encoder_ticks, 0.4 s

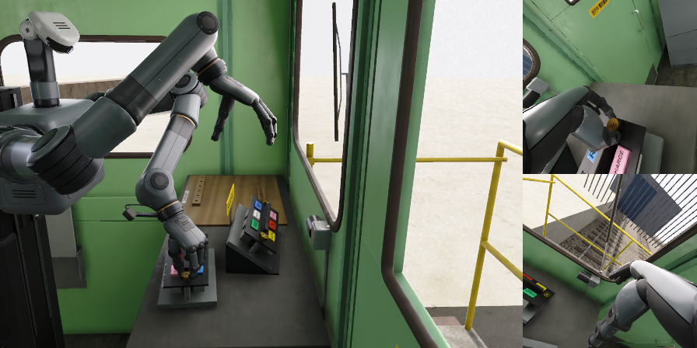R joints 80 65 -35 95 -108 99 -139, 561 -152 413, 0 0 -100, 100 0 0, 96, tips 17 -13 122, 29 106 123, 6 107 125, -18 107 121. L joints 106 22 -109 114 46 -53 108, 432 -178 85, 0 1 -100, -87 50 0, 9, tips 17 -29 123, 25 -64 124, 6 -45 64, -14 -43 57. Torso joints 672. Base. Camera 655 -1095 639, -5 95 -31, 100 6 1
2960,2788,1650,3129,825,3177,466,96,17,-13,122,29,106,123,6,107,125,-18,107,121,3255,2298,807,3346,2568,1440,3272,9,17,-29,123,25,-64,124,6,-45,64,-14,-43,57,672,0,0,2048

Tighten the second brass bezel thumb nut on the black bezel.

2959,2790,1652,3129,826,3177,464,96,17,-13,122,29,106,124,6,107,125,-18,107,121,3249,2203,868,3290,2709,1209,3485,13,17,-25,124,25,-66,124,6,-44,65,-13,-42,58,671,0,0,2048
